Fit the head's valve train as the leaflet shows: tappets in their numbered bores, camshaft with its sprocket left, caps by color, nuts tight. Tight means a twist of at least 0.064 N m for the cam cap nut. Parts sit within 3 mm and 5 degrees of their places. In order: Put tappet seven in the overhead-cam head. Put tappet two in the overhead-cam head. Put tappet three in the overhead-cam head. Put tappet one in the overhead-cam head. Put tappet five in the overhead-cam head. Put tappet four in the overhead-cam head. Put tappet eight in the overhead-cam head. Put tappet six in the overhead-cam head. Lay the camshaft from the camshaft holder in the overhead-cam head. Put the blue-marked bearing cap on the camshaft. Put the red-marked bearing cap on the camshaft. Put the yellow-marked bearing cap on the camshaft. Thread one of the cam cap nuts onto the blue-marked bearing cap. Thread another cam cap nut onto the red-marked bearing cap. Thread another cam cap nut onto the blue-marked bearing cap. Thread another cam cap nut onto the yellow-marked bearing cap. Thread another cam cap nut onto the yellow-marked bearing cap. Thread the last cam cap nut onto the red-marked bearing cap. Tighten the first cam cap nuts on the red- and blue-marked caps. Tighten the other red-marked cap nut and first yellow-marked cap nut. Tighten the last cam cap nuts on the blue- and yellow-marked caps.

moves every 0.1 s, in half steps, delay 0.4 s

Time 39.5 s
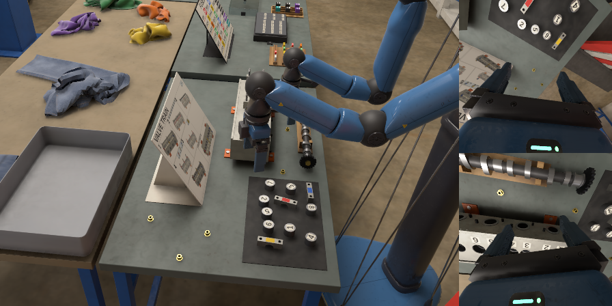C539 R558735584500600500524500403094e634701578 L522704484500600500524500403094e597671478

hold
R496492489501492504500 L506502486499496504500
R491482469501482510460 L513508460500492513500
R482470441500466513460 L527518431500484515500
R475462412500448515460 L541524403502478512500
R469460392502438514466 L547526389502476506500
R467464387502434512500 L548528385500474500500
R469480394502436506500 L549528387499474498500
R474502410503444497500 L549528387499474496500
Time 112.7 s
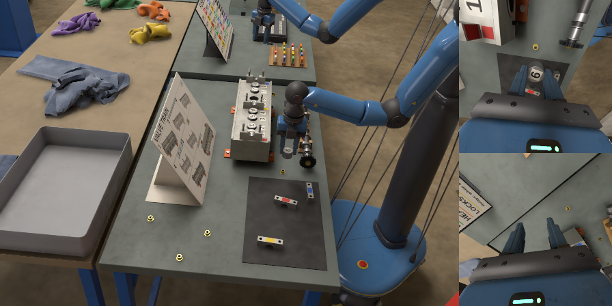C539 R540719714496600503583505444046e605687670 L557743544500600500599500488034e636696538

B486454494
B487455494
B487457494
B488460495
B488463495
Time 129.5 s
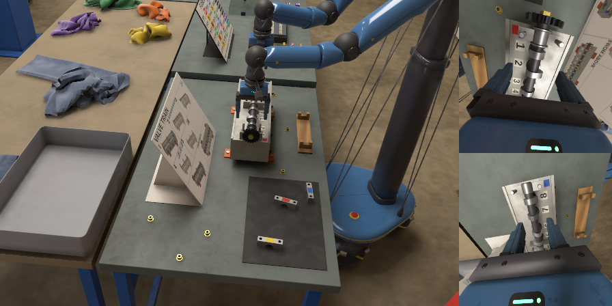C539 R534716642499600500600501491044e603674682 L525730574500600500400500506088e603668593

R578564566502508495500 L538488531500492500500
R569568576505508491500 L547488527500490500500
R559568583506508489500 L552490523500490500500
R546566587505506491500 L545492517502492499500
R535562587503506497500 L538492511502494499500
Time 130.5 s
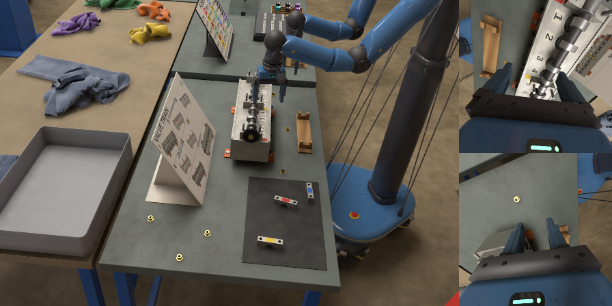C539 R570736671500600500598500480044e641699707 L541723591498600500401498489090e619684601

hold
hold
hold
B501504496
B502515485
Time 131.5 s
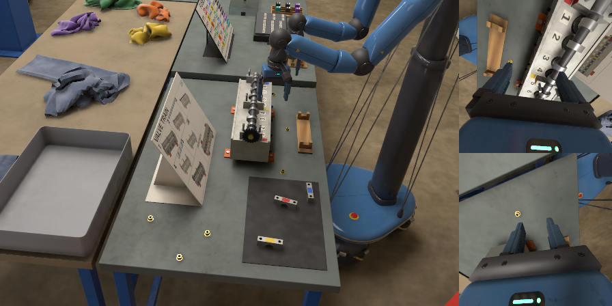C539 R574742680500600499597500476044e647700708 L544722593498600499401498489090e621686600

B505532467
R500502510 B503517481
hold
hold
hold
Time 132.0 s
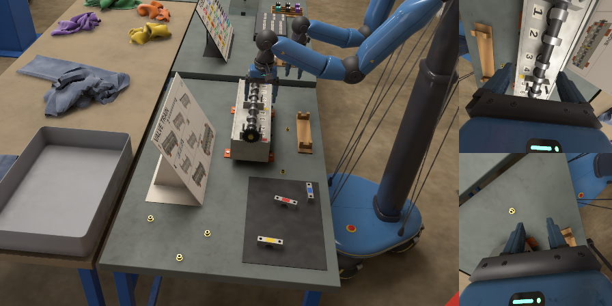C539 R576742672500600501591500460044e652700689 L532723590498600501400498506090e610686587

hold
hold
hold
hold
hold
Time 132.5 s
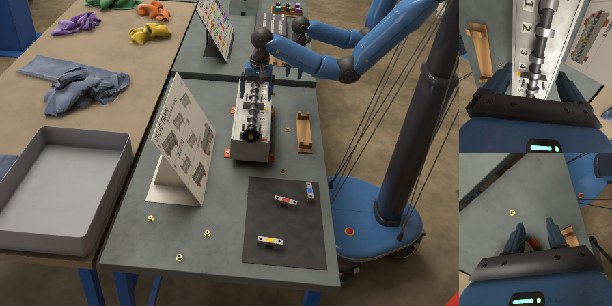C539 R576742674500600500590500456044e653700686 L530722594498600500400498509090e607686586

hold
hold
L511496482500490500500
L523494460501476502500
L538494434502460506500
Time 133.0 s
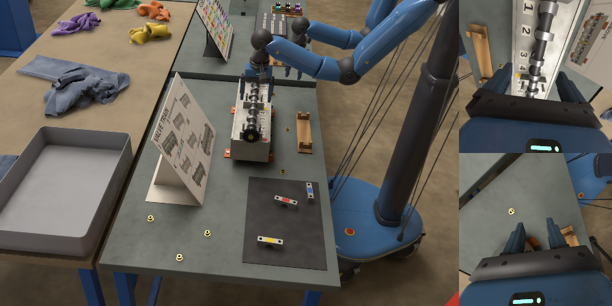C539 R576742672500600500590500457044e653700686 L529722592498600500400498509090e607686585

L550496413503446510500
L560504403502440509500
L563512401501438504500
L563524401502438499500
L561538405504438492500
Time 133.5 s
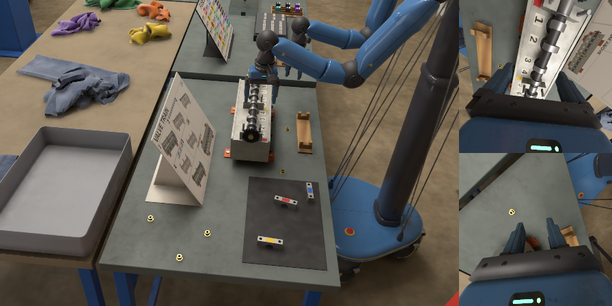C539 R576742673500600500590500457044e653700686 L534721585496600500400496492090e612689582

L558550407504442489500
L558560410503444488500
L556564414501446492500
L554564415500446497500
L555566417499446498500
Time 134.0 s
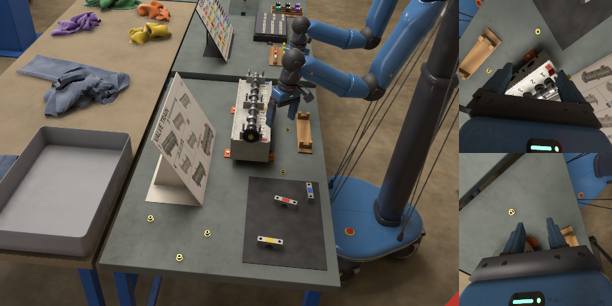C539 R576742673500600500590500457044e653700686 L551726558494600500422495438090e628696574

L554566418497448500500
L548564424497452500500
L540560433500458500500
L527552453500472500500
L515542474497484500500
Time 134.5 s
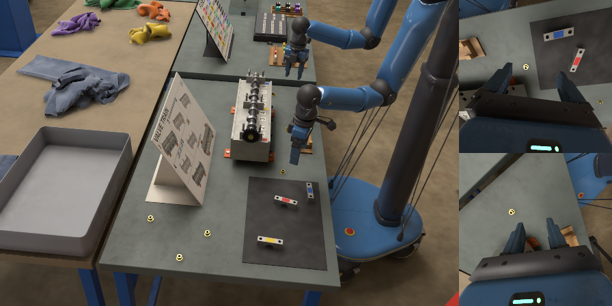C539 R576742672500600500590500457044e653700686 L566744534500600501464501407090e636698570

L506522488
hold
hold
L500500503500500500500
hold
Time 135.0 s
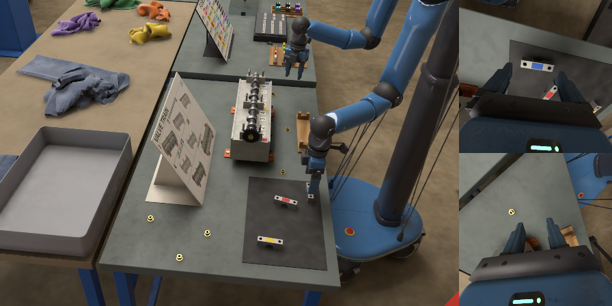C539 R576742672500600500590500457044e653700686 L576759519500600500496500400090e639698567

L500504500
L500520497
L499538498
L500544500
L500538500
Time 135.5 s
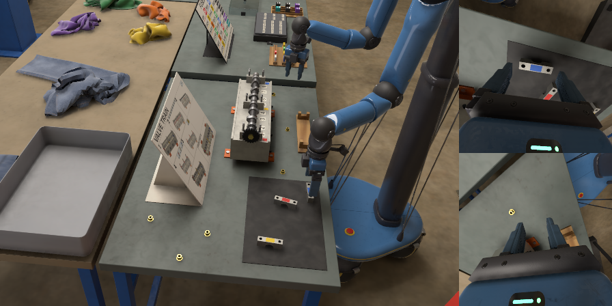C539 R576742673500600500590500457044e653700686 L576760518500600500497500400090e639698567

L500522500
hold
L501500502
L501500502500500500478
hold
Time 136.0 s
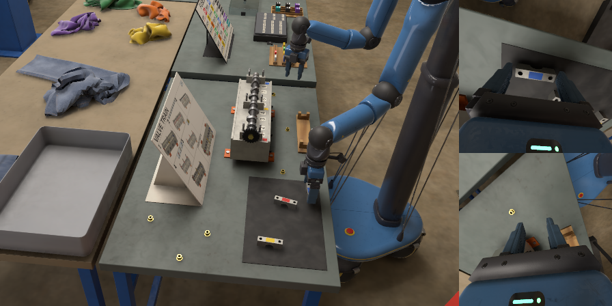C539 R576742672500600500590500457044e653700686 L576769518500600500497500400090e638698567

hold
hold
hold
hold
hold
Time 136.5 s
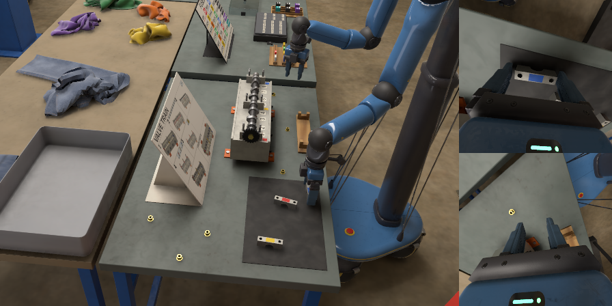C539 R576742673500600500590500457044e653700686 L576770518500600500497500400087e638698567

hold
L497478512500496500500
L491456529500490500500
L483444558500482500500
L474442586500474500500
L471444601500470500500
L469446605503468500500
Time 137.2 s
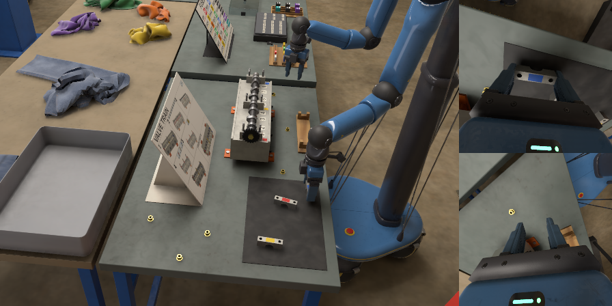C539 R576742672500600500590500457044e653700686 L575767520500600500499500400076e639698567

L467446607503466500500
L466446605502466499500
L466448605502468499500
L467446607501468502500
L467444607501466502500
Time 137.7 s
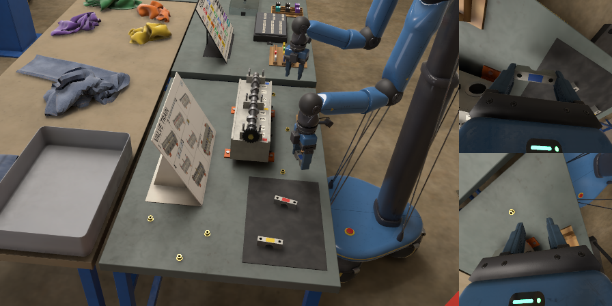C539 R576742673500600500590500457044e653700686 L568752545500600499525500403076e642700574

L467446607503466500500
L466446608502466503500
L464448609503466508500
L462452610506466511500
L462460613504466509500
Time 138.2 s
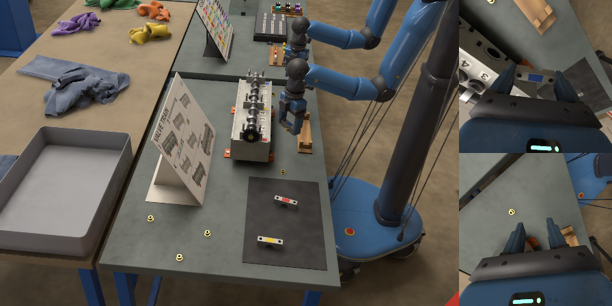C539 R576742672500600500590500457044e653700686 L560738571500600499552499414076e638699579

L463470615505466504500
L464476616504464499500
L466486618502464493500
L466492618500464487500
L466496618500462490500
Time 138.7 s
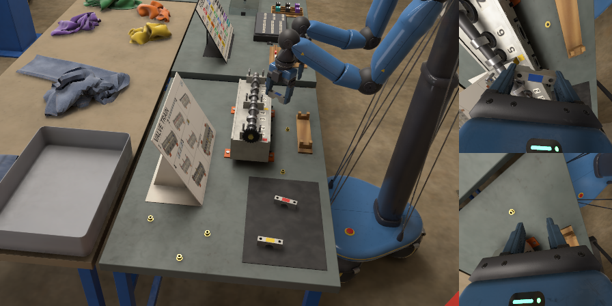C539 R576742672500600500590500457044e653700686 L550725604493600500578506438076e628696586

L464496619500462497500
L464496616500464500500
L467496607501468502500
L476500582501476502500
L483504555501484502500
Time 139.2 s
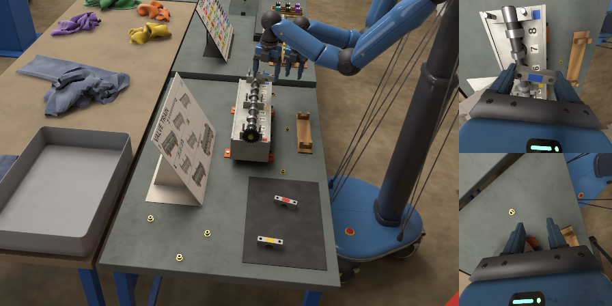C539 R576742673500600500590500457044e653700686 L540722636500600499595499468076e611686601

L489502526501490502500
hold
hold
L502500499
hold
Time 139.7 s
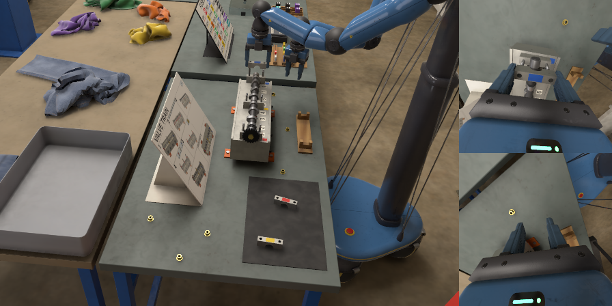C539 R576742673500600500590500457044e653700686 L534723658500600499600500491076e601673616

hold
hold
L498500501
hold
hold
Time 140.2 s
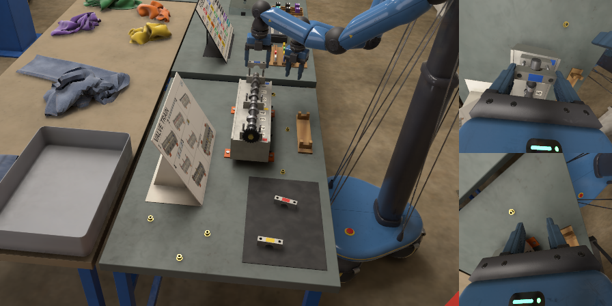C539 R576742672500600500590500457044e653700686 L534723658500600500600500492076e601673616

hold
L502500499500502500500
L503504498
L503508498
L502510499
L500516500
